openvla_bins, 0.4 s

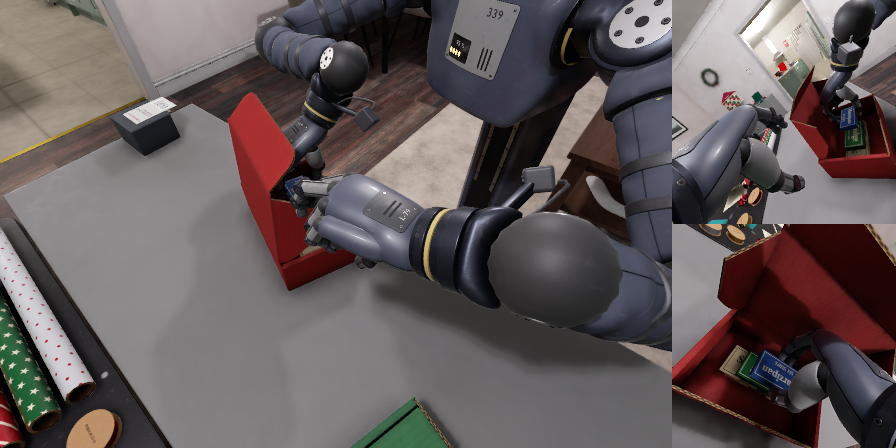R -65 -58 616, 5 66 75, -89 37 -27, 37, tips 15 20 124, 24 72 125, 6 72 125, -10 42 56, -22 41 51. L 0 10 390, -38 33 86, 70 71 4, 75, tips 15 -1 124, 24 -92 126, 6 -91 125, -10 -40 66, -21 -39 60. Base. Camera 526, -5 -66 -75

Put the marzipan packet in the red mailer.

121 154 150 128 128 128 60 128 128 128 128 128 128 128 128 128 128 128 128 128 128 128 128 128 128 128 128 128 201 128 128 128 128 128 128 128 128 128 128 128 128 128 128 128 128 128 128
